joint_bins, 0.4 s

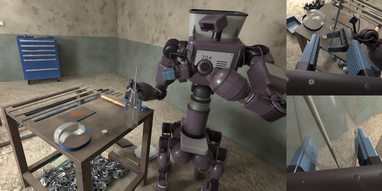R joints -13 7 31 131 -111 52 -45, 434 -395 180, 94 26 -21, 27 -96 0, 63. L joints 68 15 -55 115 -135 44 20, 427 -244 371, 9 -96 -27, -100 -9 0, 47. Torso joints 229. Camera 1217 -198 577, -91 -17 -38, -21 97 7

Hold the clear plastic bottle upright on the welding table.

126 145 153 94 176 133 93 165 127 132 130 133 130 129 128 127 128
